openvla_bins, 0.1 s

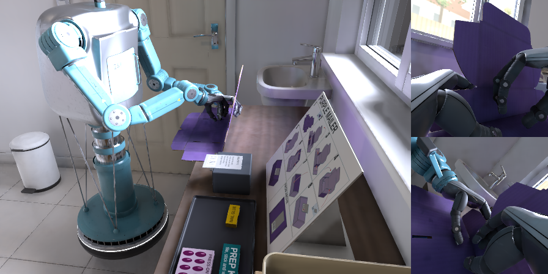R 58 -90 1354, 29 75 60, 76 -56 34, 26, tips 15 26 125, 21 66 126, 4 67 126. L 98 -94 1388, -4 82 -58, -85 27 45, 55, tips 19 -11 125, 21 -80 125, 4 -81 125. Base. Camera 586, -4 -89 -46

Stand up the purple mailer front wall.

109 124 132 133 128 120 95 128 124 129 128 132 128 128 132 129 128 128 128 128 128 128 143 128 126 128 128 127 128 128 128 128 128 128 128
